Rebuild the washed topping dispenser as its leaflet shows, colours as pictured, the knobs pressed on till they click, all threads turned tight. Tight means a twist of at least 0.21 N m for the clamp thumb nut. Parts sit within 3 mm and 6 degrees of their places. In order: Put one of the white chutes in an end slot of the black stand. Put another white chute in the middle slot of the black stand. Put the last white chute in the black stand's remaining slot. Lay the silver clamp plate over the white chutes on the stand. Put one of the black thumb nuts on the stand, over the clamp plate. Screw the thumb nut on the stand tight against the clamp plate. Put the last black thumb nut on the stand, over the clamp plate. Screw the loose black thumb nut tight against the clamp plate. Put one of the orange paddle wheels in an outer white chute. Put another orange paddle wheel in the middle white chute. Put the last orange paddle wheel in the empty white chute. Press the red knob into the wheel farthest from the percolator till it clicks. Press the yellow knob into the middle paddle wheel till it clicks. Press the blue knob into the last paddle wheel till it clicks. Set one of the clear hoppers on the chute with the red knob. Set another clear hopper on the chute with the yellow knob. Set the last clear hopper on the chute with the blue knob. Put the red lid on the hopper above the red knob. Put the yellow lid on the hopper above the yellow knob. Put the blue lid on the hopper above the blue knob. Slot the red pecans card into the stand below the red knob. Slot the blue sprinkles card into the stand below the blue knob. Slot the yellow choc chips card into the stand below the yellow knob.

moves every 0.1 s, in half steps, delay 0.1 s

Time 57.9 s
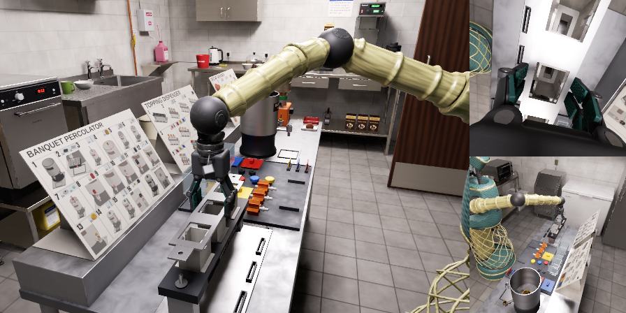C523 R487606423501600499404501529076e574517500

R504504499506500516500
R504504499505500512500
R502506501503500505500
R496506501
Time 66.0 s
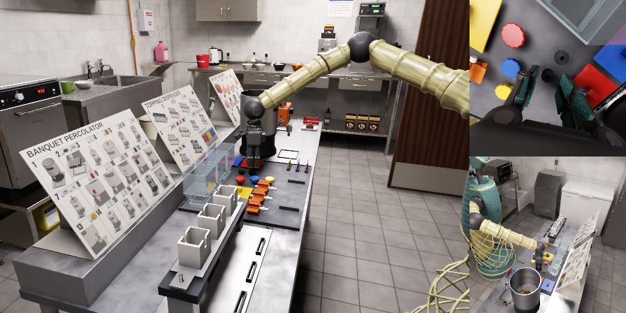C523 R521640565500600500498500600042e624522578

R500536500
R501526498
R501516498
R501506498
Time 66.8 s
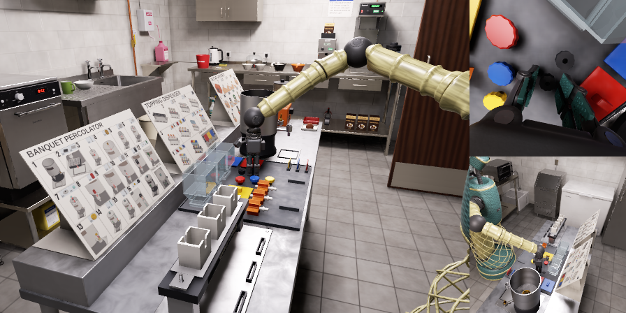C523 R521646565500600500498500600028e622525578

hold
hold
hold
R501484498
R501468498
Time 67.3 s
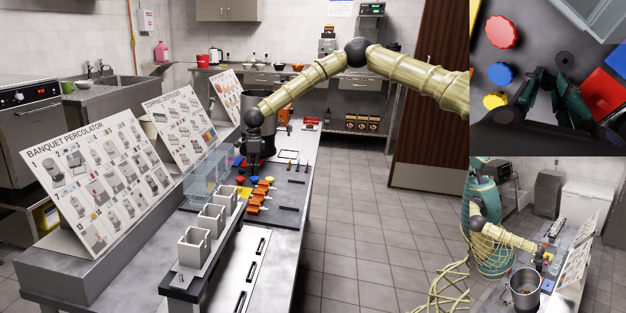C523 R521646565500600500498500600027e622525578

R501448498
R501434496e519476505
R498414493
R499404489501496498500
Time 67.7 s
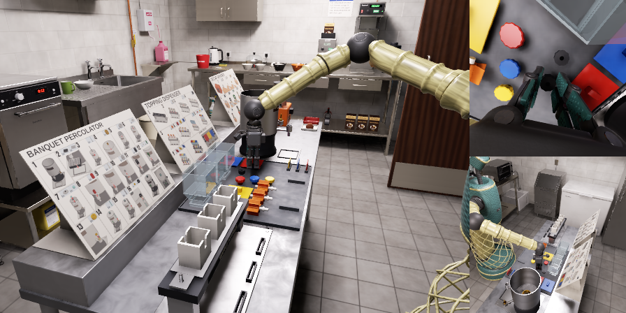C523 R521634564500600500498500600026e627519579

R494400476501492498500e517456492
R491406458500490500500e509460488
R485422442500484500500e497464481
R481438426499480498500e484472475
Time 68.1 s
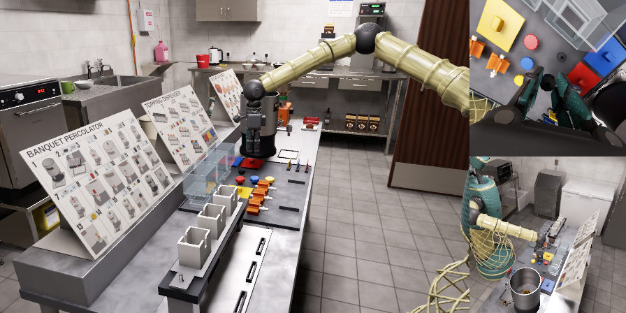C523 R520616559500600500493500600026e629511577

R477456411501474498500e471478469
R476470400500470500500e464482465
R476480392500468500500e459486462
R474486389498466499500e455490459
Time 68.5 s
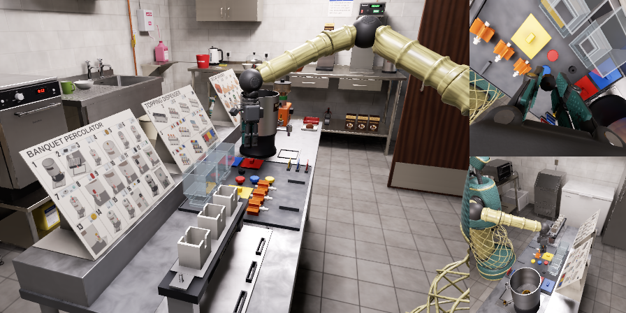C523 R514605539500600501472500596026e622505569

R474490391498466499500e454494456
R472490391500464500500e454498456
R472488391499462502500
R474488391498462501500
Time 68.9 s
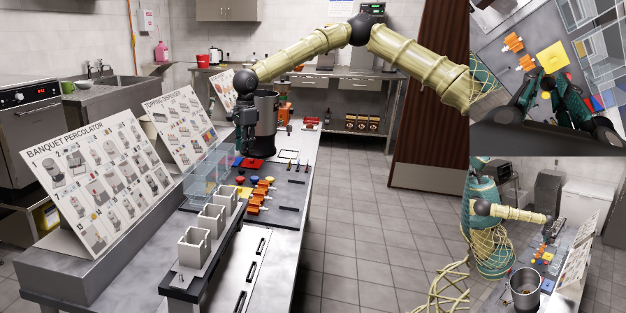C523 R509603515501600501448500585026e611504559

R474490391498462499500e452502449
R473490393500462500500e452504447
R473490393500462500500e453506446
R475490394499462502500e455506444
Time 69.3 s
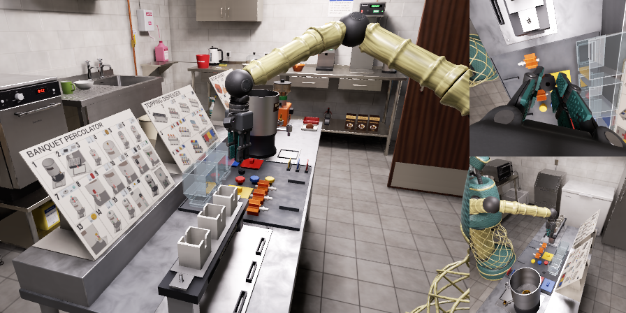C523 R504601495501600500428500569026e603504550

R477488396499462502500e456506442
R476490398500462500500e456508440
R475490396498462499500e455510436
R473490393498462501500e458512435
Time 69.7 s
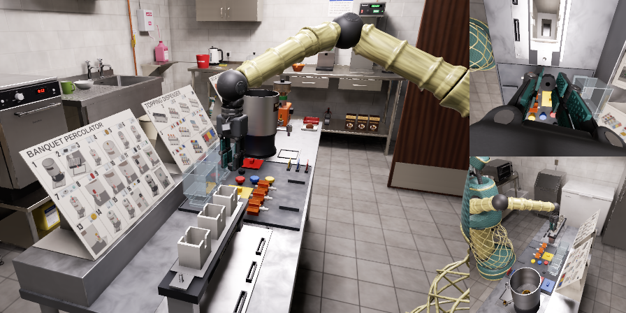C523 R498598469501600500409501543026e591506533

R475490396499462502500e460514433
R475490396499462502500e459516429
R475490394500462500500e461516423
R476490392500462500500e462518419
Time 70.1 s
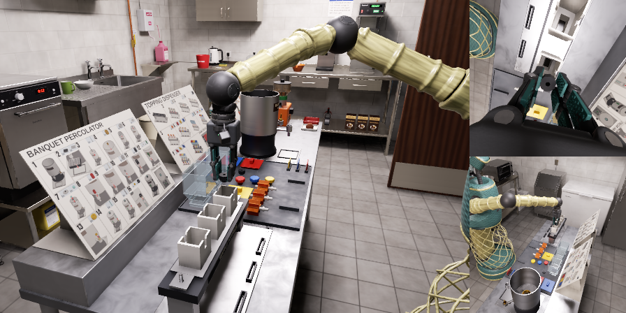C523 R492596447501600500401501515026e582510517

R474490391499464502500e466520418
R473490393499464502500e467522414
R473490393499462502500e470524411
R474490391499464502500e473526408
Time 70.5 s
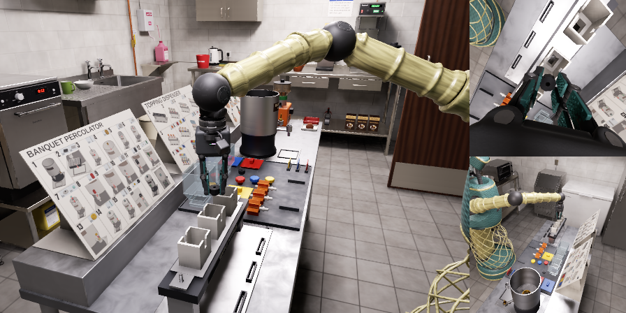C523 R487594423501600501401501487026e575514498

R474490389499466502500e475530402
R476492392500466500500
R475500396500466500500
R474510398499468502500
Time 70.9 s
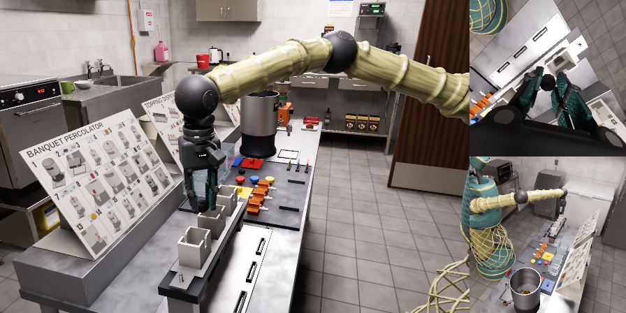C523 R481592400502600500408502462026e570522475

R477524409499474502500
R482536422499478502500e496552416
R485546440499484502500e497552435
R489550458499488502500e500546454
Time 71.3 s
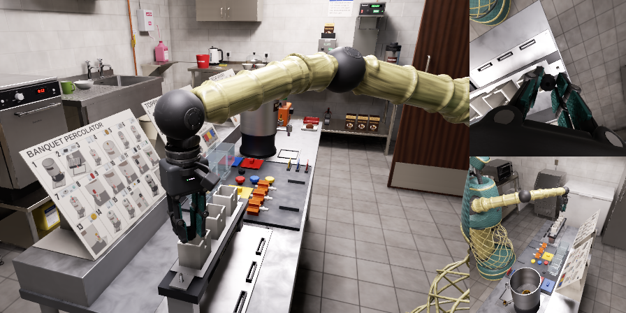C523 R477597383501600500416501446026e569530459

R494548478
R497538489499498502500
R499524498
R500514500
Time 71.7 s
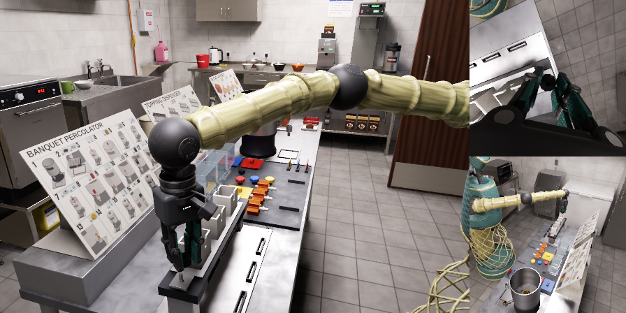C523 R476607376501600500419501441026e569538451

hold
hold
hold
hold
R500500500
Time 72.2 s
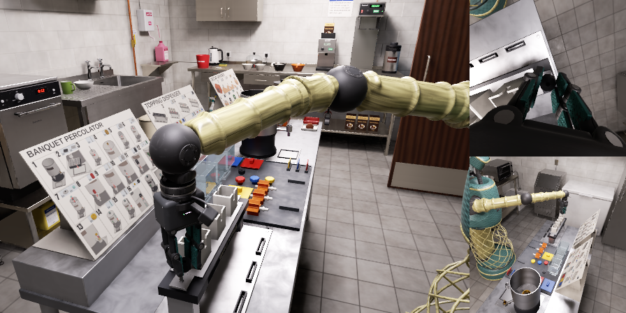C523 R475608376500600500419500441026e569538451

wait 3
R494506509
R488512515
R488518515
R491518510
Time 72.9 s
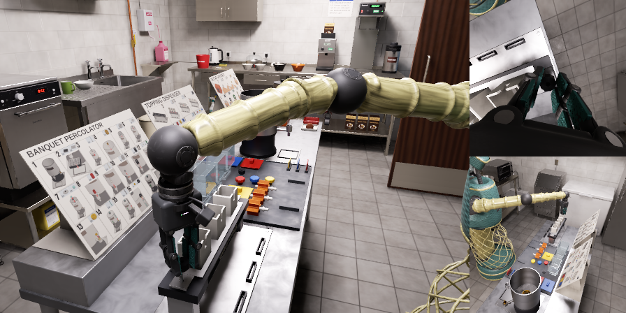C523 R473611379501600500419500441026e568540451

R497516503
R500514500
R500514500
R500512500
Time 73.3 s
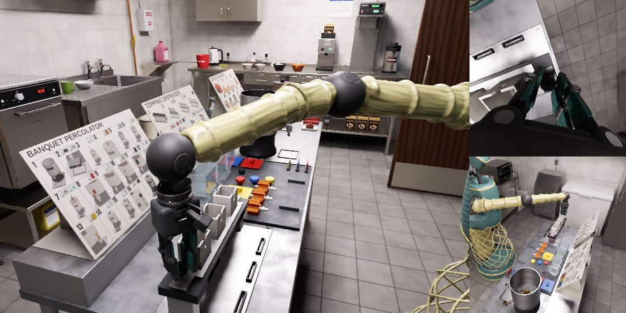C523 R473614379501600500419500441026e568542451

R500506500
hold
hold
R500508500
R500514500
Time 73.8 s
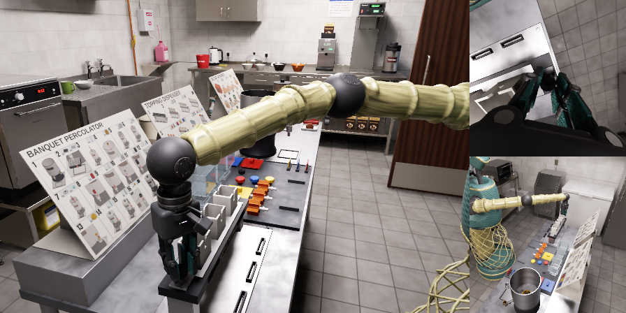C523 R473615379500600500419500441026e568543451

R501516498
R502512501500502500500
R502506501500520500500
R502506501500546500500e498504501
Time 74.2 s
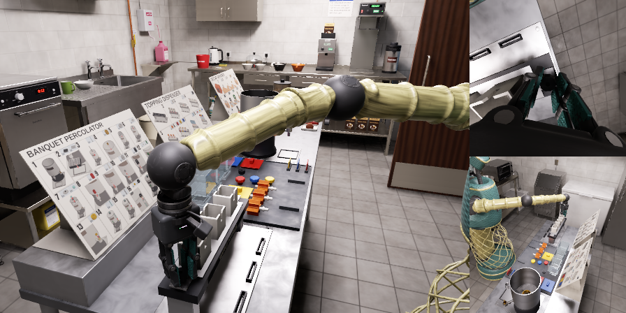C523 R473618379500600500419500442026e568544451

R502506501500574500500
R502506501501594498500
R500506500502604499500
R500504500502606499500e504496493
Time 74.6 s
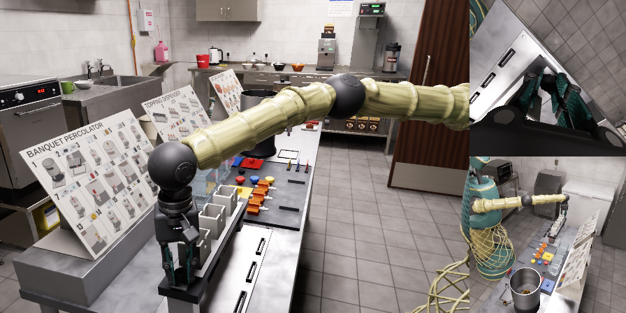C523 R473618379500600500400500497026e569542450

R502504501501606498500
R502504501500606500500
R502504501500606500500e500496494
R500504500501606498500
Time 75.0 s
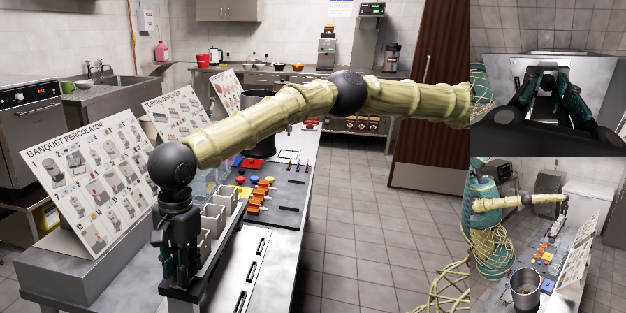C523 R473618379500600500421500561026e569541450

R500504500501606498500
R500504500501608498500
R500504500500608500500e500490494
R502504501502606501500
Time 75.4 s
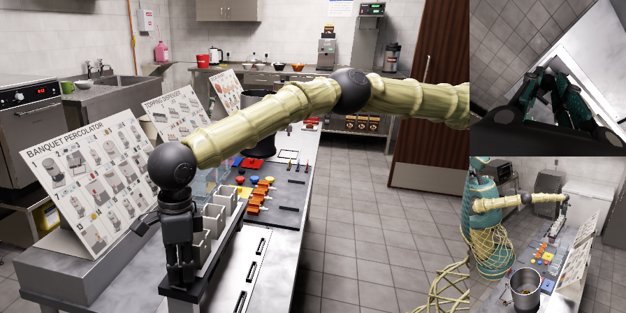C523 R473618379500600500488500599026e570539448

R500504500501606498500e503494490
R500504500501604498500
R501504498502600499500e504498493
R502504501502596501500e497504503
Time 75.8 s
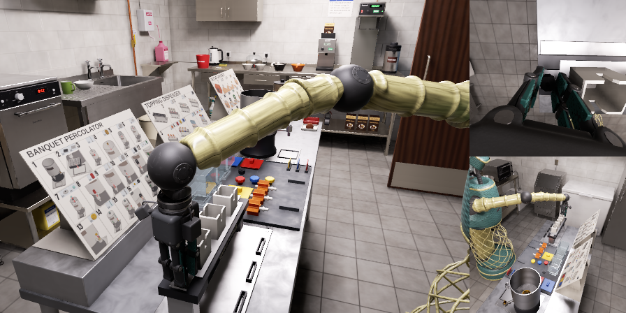C523 R473618379500600500562500579026e570537446

R502504501500596500500
R500504500501600498500e504502495
R501504498501588498500e501506498
R502504499500568500500e496506505
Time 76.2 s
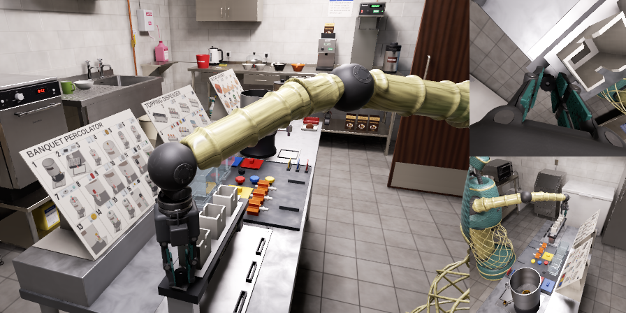C523 R473618379500600500600500509026e570537446

R502504501500542500500
hold
hold
R500504500500500500510
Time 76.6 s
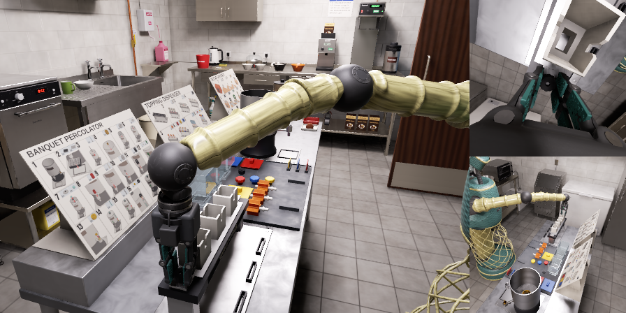C523 R473618379500600500599500484026e570537446

R500504500500500500509
hold
hold
R502496499
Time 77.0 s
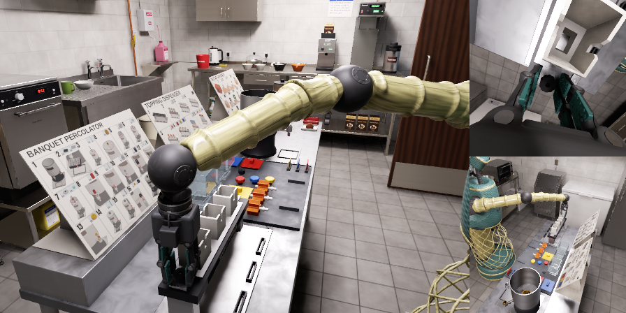C523 R473619379500600500599500484035e570537446

R502498499500484500500
R500500500500462500500
R500500500500434500500
R500498500500410500500e494514509
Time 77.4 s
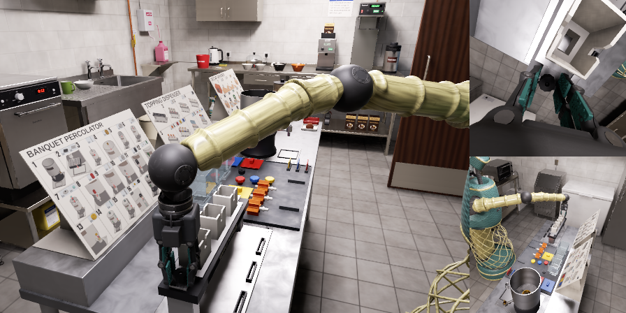C523 R473618379500600500600500503035e570538447

R500500500500398500500
R499502502500394500500
R500500500500392500500
R502498501500392500500e495514511
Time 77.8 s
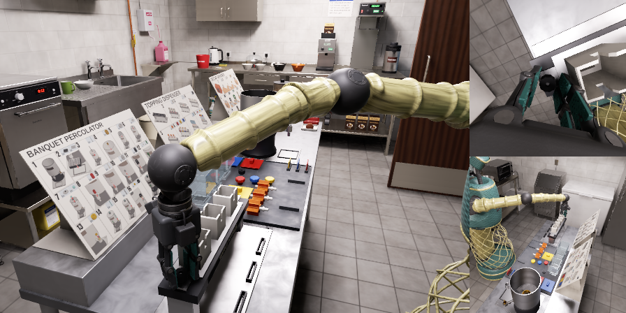C523 R473618379500600500570500571035e569540448

R500500500500394500500
R499502502500394500500
R501500498500394500500
R502498499500394500500e498510508
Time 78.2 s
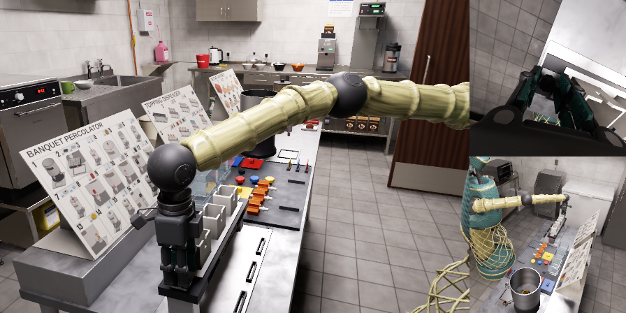C523 R473618379500600500498500600035e569542450

R502500501500394500500
R499500502500396500500
R500500500500398500500e499508504
R501500498500398500500
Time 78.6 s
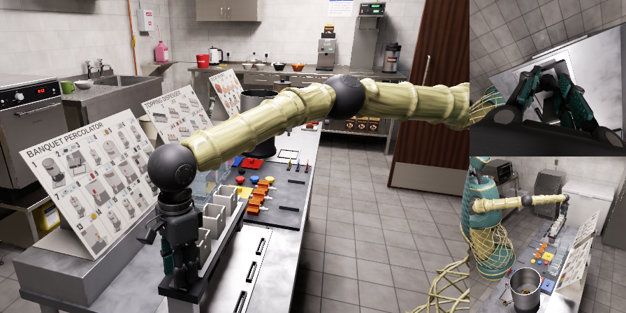C523 R473618379500600500428500569035e568544451

R500500500500398500500
R500500500498398499500e498512508
R500500500498398499500
R499500502500400500500
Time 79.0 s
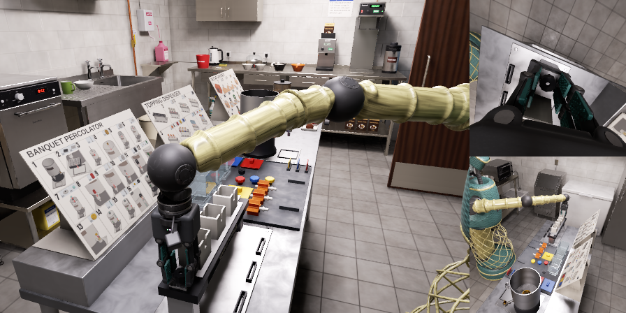C523 R473618379501600500400501500035e568546452

R500500500499398502500e496508505
R500500500499398502500
R502500501500398500500
R502500501500400500500e498508501
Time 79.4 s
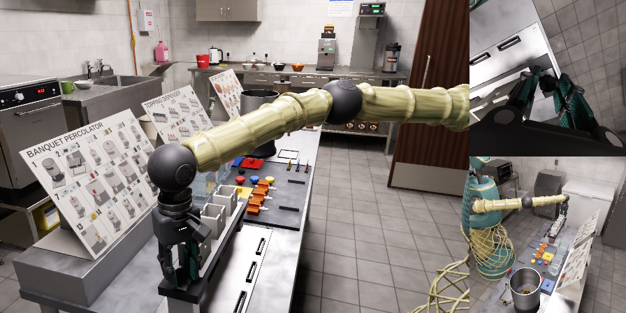C523 R473618379500600500427500431035e567547453

R501500498500400500500
R500500500500400500500
R500498500500402500500e499508502
R500498500500418500500
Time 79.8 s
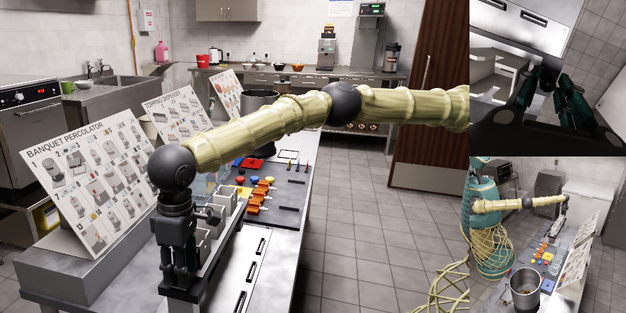C523 R473618379500600501493501400035e567549453

R500500500498440499500
R500500500500466500500
hold
hold
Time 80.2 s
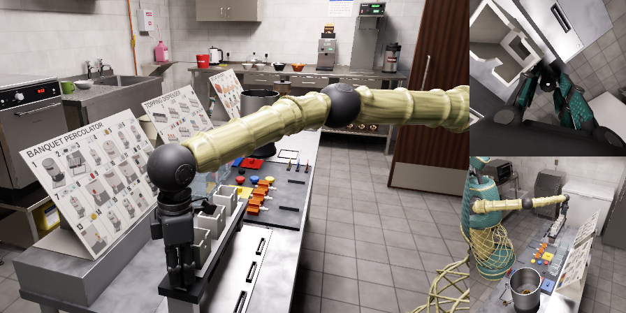C523 R473618379500600500531500405035e567549453

R500500500500502500481
hold
hold
hold
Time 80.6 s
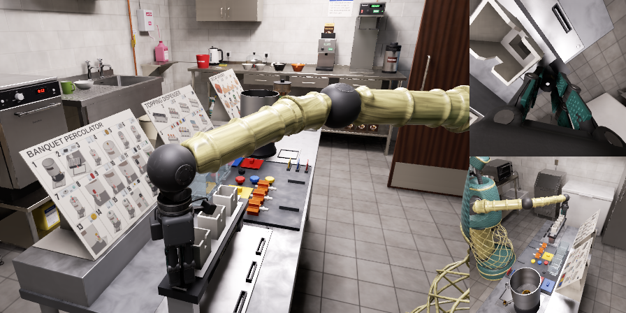C523 R473618379500600500531500405025e567550453

R502500501500504500500
R502500501500522500500
R502500501500544500500
R502500501500572500500e499498502
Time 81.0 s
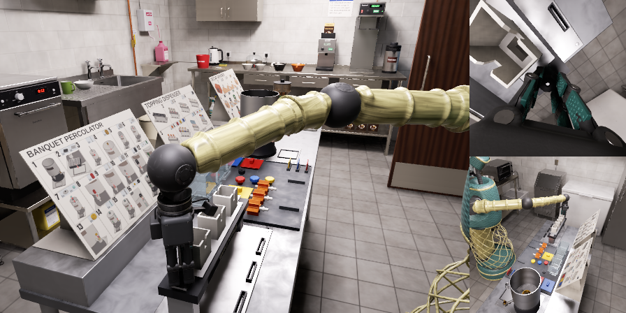C523 R473618379500600500515500401025e567549453

R502500501500592500500
R502500501500600500500
R502500501500602500500e498498499
R502500501500604500500
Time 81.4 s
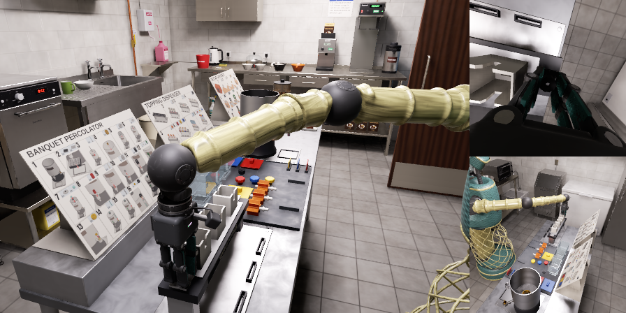C523 R473618379500600500455500411025e567548453

R502498501500604500500
R502498501501604498500e501496496
R502498501501604498500
R502498501500602500500
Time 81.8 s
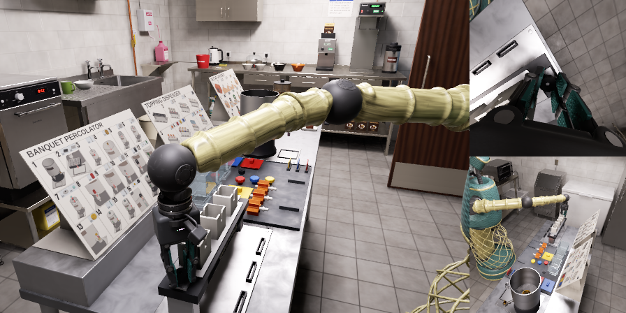C523 R473618379500600500403500476025e567547453

R502498501502602499500
R502498501501604498500e500498494
R502498501501602498500
R502498501501602498500
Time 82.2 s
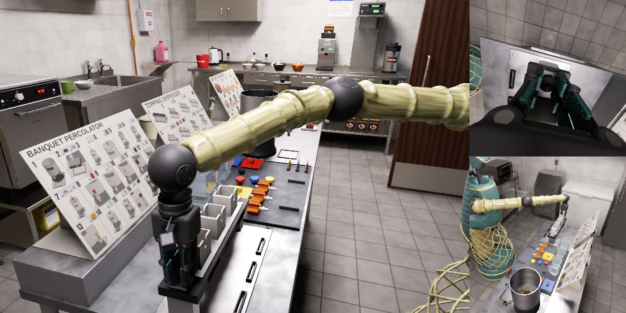C523 R473618379500600500413500550025e568545452

R502498501501602498500
R502498501501602498500e502494494
R502498501501604498500
R502498501501606498500e504494495
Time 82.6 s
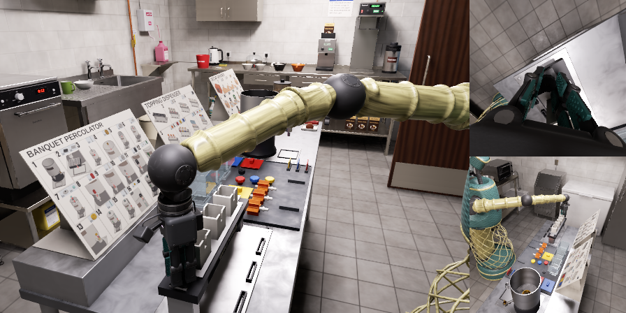C523 R473619379500600500472500596025e568543451

R502498501501608498500
R502498501501606498500e502494492
R502498501501606498500
R502498501500608500500
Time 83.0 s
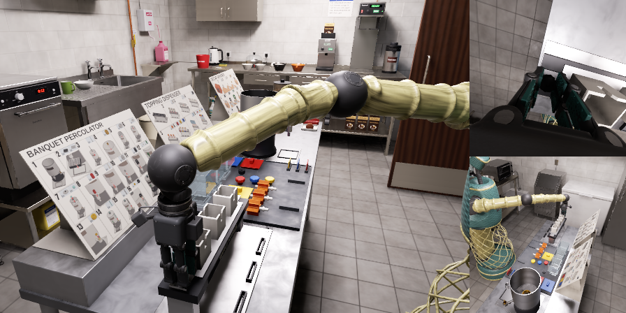C523 R473619379500600500549500587025e569541449

R502498501500608500500e500492494
R502498501501606498500
R502496501501606498500
R502496501501600498500e502492492
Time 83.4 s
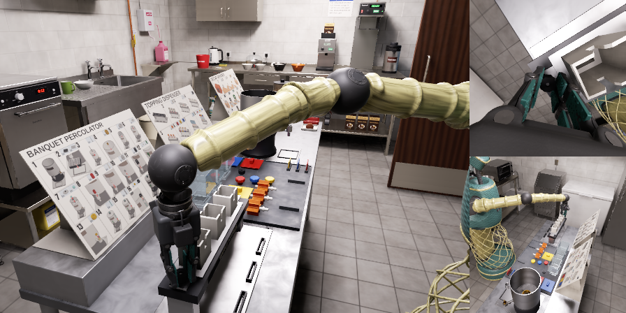C523 R473619379500600500597500525025e570538448

R501496498502578499500
R500496500501552498500
R502496501500526500500
hold
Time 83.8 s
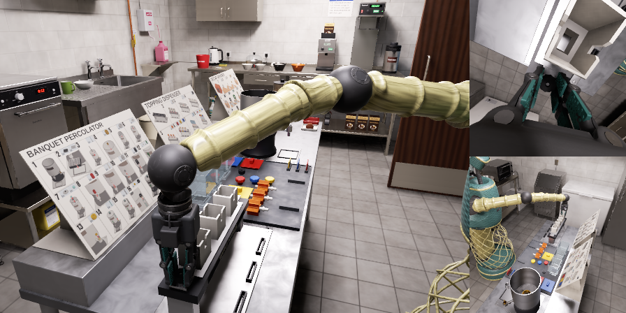C523 R473619379500600500599500484025e570537447

hold
R501496498500500500510
hold
R502498501
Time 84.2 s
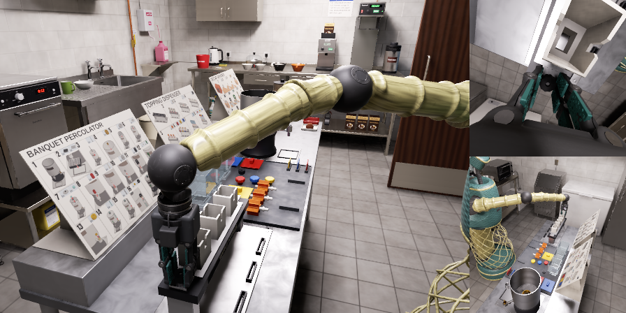C523 R473618379500600500599500483035e570537446

hold
R500500500500498500500
R500500500500482500500
R501500498500460500500
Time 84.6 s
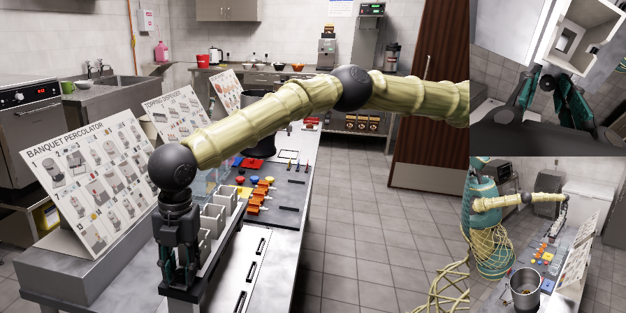C523 R473618379500600500599500489035e570537447

R500500500500430500500
R500500500500408500500e495514509
R502500501500396500500
R502500501500394500500
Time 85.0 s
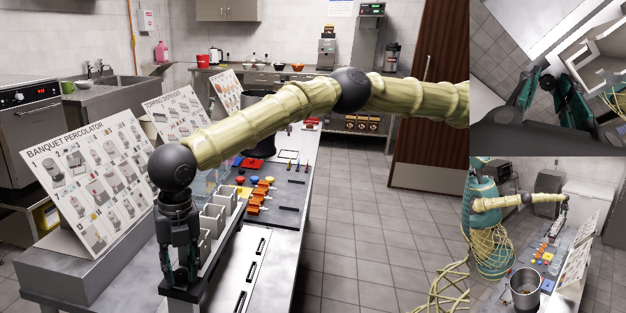C523 R473618379500600500587500549035e569539448

R500498500500392500500e498512508
R500498500500392500500
R499500502500394500500
R500500500500394500500e498512508
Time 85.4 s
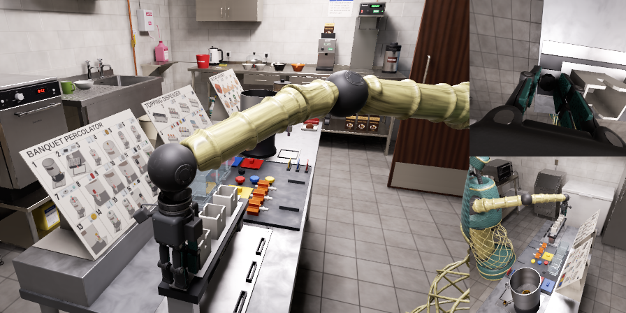C523 R473618379500600500525500597035e569541449

R501500498500394500500
R500502500500394500500
R500500500500394500500
R502500501500396500500e496514507
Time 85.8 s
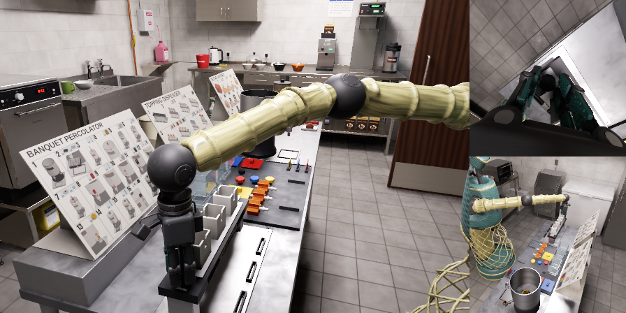C523 R473618379500600500449500586035e568543450

R500500500500398500500
R500500500498400499500
R500498500498398499500
R502498501500398500500e498510506
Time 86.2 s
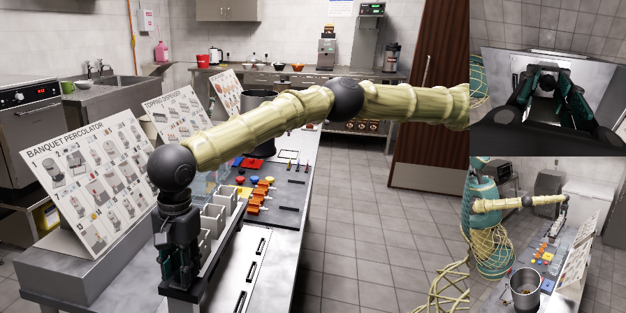C523 R473618379501600500407501536035e568545451

R500500500499398502500
R500500500499400502500
R500500500500400500500
R501500498500398500500e499514502
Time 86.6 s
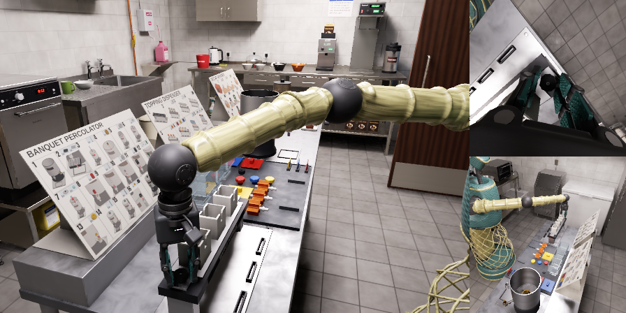C523 R473618379500600500411500453035e568547452

R500500500500398500500
R499500502500398500500
R500498500500398500500
R502500499500398500500e499510504
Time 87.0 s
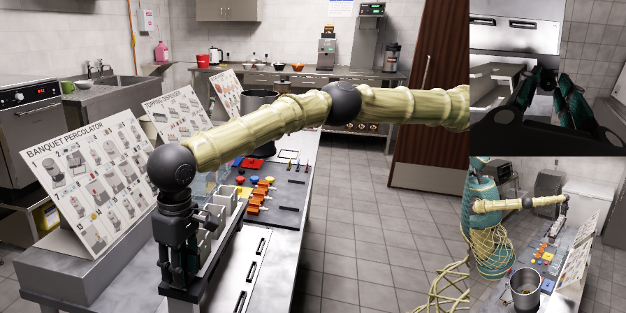C523 R473618379501600500468500405035e567548452

R500500500500404500500
R499500502498422499500
R500500500500442500500
R502500501500468500500
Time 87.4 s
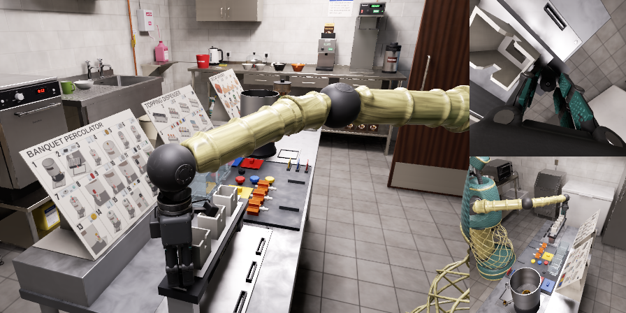C523 R473618379501600500523500403035e567549453

R501500498
hold
R500500500500502500481
hold
